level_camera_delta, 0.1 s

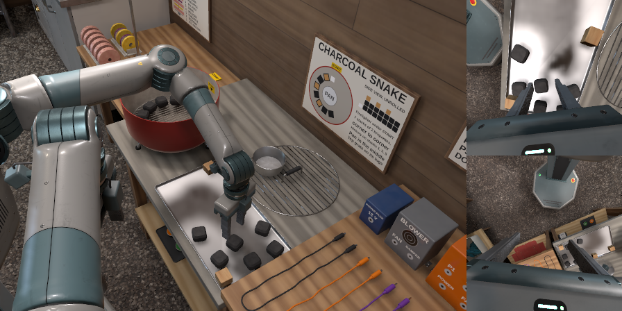R -199 592 372, 0 100 0, 0 0 100, 128. L 31 964 681, -1 100 0, 62 0 79, 57. Base. Camera 1034, 2 70 72, 100 -3 0

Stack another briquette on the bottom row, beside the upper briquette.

R500500500500500500500 L505515481500500500500 B501501499
